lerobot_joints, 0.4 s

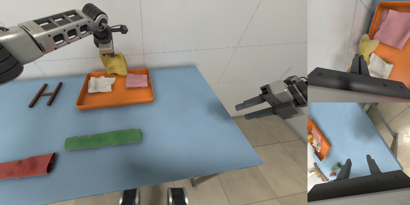R joints 108 93 -115 116 -66 62 -145, 364 -314 114, 19 54 -82, -28 -77 -57, 46. L joints 90 25 -87 57 -114 68 -45, 692 208 157, 53 8 -84, -83 -13 -54, 3. Torso joints 351. Base. Head 0 49. Camera 118 0 442, 66 0 -75, 0 -100 0
{"right_j1.pos": 108.0, "right_j2.pos": 93.4, "right_j3.pos": -115.2, "right_j4.pos": 116.4, "right_j5.pos": -66.1, "right_j6.pos": 61.7, "right_j7.pos": -145.4, "right_grip.pos": 42, "left_j1.pos": 89.6, "left_j2.pos": 24.9, "left_j3.pos": -87.2, "left_j4.pos": 57.4, "left_j5.pos": -114.1, "left_j6.pos": 68.1, "left_j7.pos": -44.6, "left_grip.pos": 3, "t1.pos": 351.1, "forward.pos": 0.0, "left.pos": 0.0, "turn_left.pos": 0.0, "pan.pos": 0.0, "tilt.pos": 48.7}

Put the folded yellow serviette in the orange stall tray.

{"right_j1.pos": 108.0, "right_j2.pos": 93.4, "right_j3.pos": -115.2, "right_j4.pos": 116.4, "right_j5.pos": -66.1, "right_j6.pos": 61.7, "right_j7.pos": -145.4, "right_grip.pos": 42, "left_j1.pos": 88.0, "left_j2.pos": 23.5, "left_j3.pos": -87.5, "left_j4.pos": 54.4, "left_j5.pos": -114.8, "left_j6.pos": 65.5, "left_j7.pos": -45.4, "left_grip.pos": 4, "t1.pos": 351.2, "forward.pos": -0.1, "left.pos": 0.0, "turn_left.pos": 0.0, "pan.pos": -0.1, "tilt.pos": 48.7}
